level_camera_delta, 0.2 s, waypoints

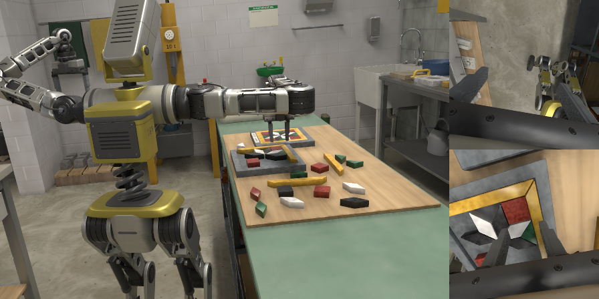R 175 414 1379, 0 100 0, 100 0 4, 48. L -608 189 1474, 0 100 0, 99 0 -15, 110. Base. Camera 1368, -2 31 95, 100 8 0

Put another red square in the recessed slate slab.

R501500498500500500500 L501500500 B496500396
